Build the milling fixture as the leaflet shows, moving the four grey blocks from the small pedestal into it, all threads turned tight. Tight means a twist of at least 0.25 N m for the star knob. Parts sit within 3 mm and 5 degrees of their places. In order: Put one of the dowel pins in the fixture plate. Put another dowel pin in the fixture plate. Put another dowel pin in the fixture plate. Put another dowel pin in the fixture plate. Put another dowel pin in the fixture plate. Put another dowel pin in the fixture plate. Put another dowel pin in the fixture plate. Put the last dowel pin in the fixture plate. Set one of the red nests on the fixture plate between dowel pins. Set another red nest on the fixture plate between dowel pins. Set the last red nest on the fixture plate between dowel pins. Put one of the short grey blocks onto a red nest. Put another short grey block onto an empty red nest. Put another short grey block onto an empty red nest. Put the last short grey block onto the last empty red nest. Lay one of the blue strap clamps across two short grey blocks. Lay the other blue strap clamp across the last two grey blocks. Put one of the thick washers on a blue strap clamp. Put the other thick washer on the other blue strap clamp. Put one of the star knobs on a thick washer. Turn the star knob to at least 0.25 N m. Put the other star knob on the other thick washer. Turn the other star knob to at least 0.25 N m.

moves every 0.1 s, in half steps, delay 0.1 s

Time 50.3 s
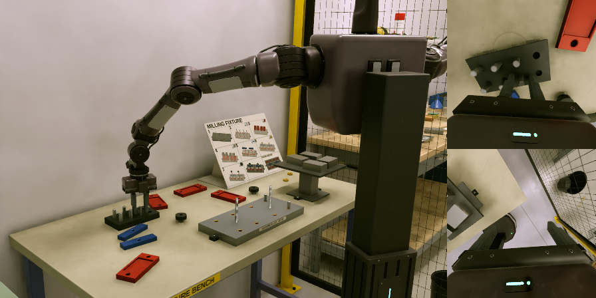C514 R662598710500600500595500531110e708509655 L430653625500600500589500545030e475536584

hold
L502498500
L502498500500500500470
hold
hold
hold
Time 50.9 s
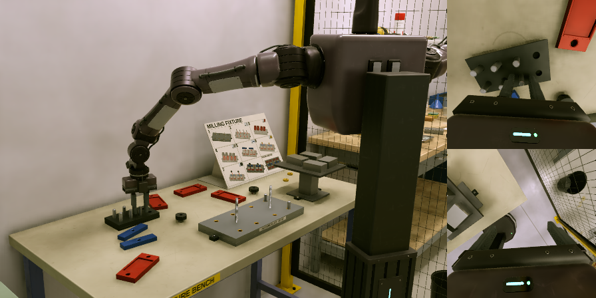C514 R662598710500600500595500531110e708509655 L430653625500600500589500545030e475536585

hold
hold
hold
hold
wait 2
L502480498
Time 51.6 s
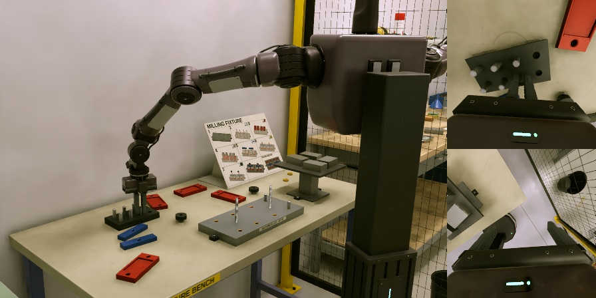C514 R662598710500600500595500531110e708509655 L430653625500600500589500545010e475536585

L504460497
L508442499
L518432501
L552442507e491466463
L588464514e495472464
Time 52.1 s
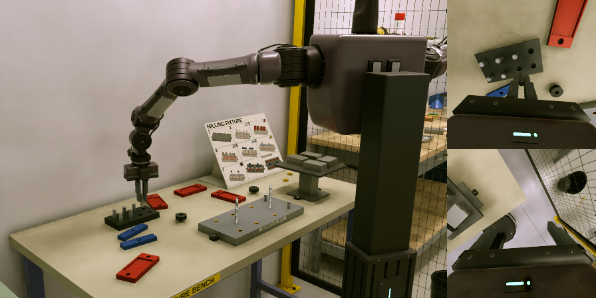C514 R662598710500600500595500531110e708509655 L435639626500600500589500545010e472527575

L605484519
L607496519
L609502518
L610502520
L607504519
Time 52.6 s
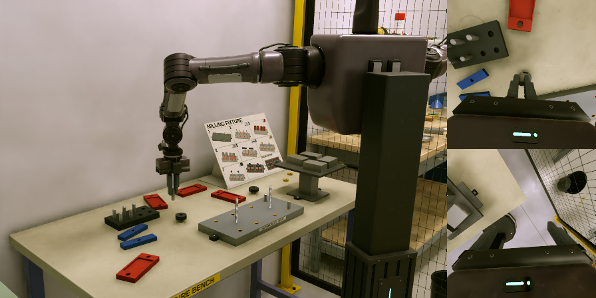C514 R662598710500600500595500531110e708509655 L464638631500600500589500545010e472526570

L607504519e501504526
L609504518e501500538
L610502520
L609504518
L609504518
